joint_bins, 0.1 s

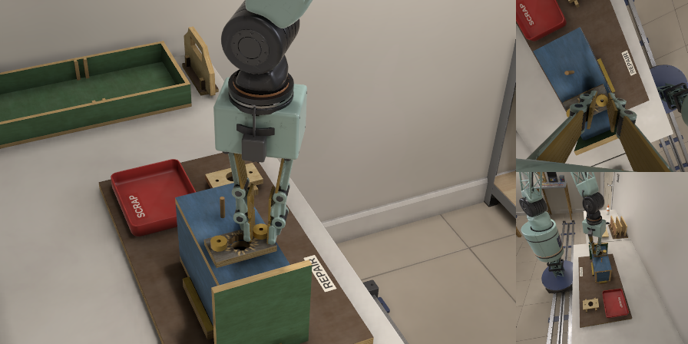R joints 41 27 128 0 25 -98, 467 -377 204, 0 0 -100, -84 54 0, 24. Torso joints 163. Camera 834 547 1094, -29 -73 -62, -93 37 0

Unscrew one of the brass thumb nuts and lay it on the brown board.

128 128 128 128 128 96 14 128
